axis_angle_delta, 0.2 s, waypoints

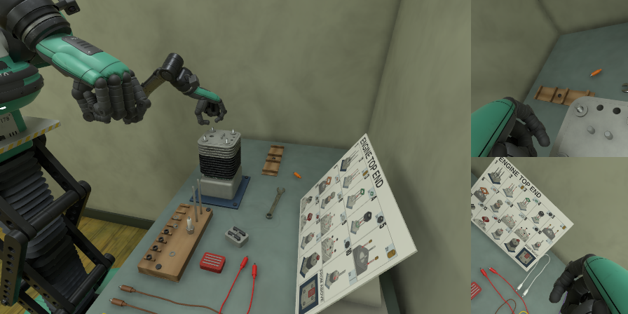R 503 -130 418, -1 -1 -100, 98 17 -1, 10, tips 18 29 106, 18 65 108, 7 43 74, -10 40 66, -21 39 60. L 484 326 234, 4 -2 -100, -65 -76 -1, 10, tips 18 -29 106, 18 -64 108, 6 -44 70, -10 -40 63, -21 -39 56. Base. Camera 789 -455 582, -24 84 -49, 96 27 -1

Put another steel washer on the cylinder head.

right position: 0.0 0.0 0.0; rotation: -0.07 -0.96 0.26 0.2; gripper: 0.9; thumb: 0.0 0.0 0.0; index: 0.0 0.0 0.0; middle: 0.0 0.0 0.0; ring: 0.0 0.0 0.0; little: 0.0 0.1 0.0
left position: 0.4 -0.6 0.9; rotation: 0.04 0.03 -1.00 17.0; gripper: 1.0; thumb: 0.0 0.1 0.0; index: 0.0 0.0 0.0; middle: 0.0 0.0 0.4; ring: 0.0 0.0 0.3; little: 0.0 0.0 0.3
base: 0.0 0.0 0.0
